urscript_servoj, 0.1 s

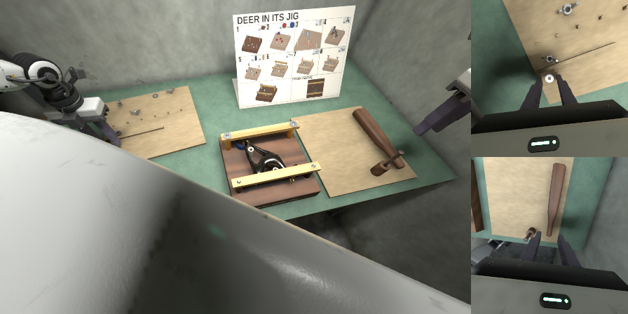R joints 100 24 -117 43 -67 82 -23, 629 -298 163, 0 0 -100, 61 -79 0, 44. L joints 69 102 -95 103 -92 64 34, 279 562 36, 0 0 -100, 53 -85 0, 38. Torso joints 369. Base. Head 25 59. Camera 131 28 542, 46 22 -86, 42 -91 0
servoj([1.7467, 0.4270, -2.0343, 0.7443, -1.1765, 1.4367, -0.4073]) # right
rq_move(167) # right
servoj([1.1969, 1.7731, -1.6534, 1.7957, -1.5979, 1.1193, 0.5853]) # left
rq_move(179) # left
set_torso([0.369])
set_base([0.000, 0.000, 0.0000])
set_head([0.4359, 1.0337])

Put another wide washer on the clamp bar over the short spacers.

servoj([1.1854, 1.7659, -1.6657, 1.7909, -1.6023, 1.0954, 0.5880]) # left
set_base([0.000, 0.000, 0.0001])
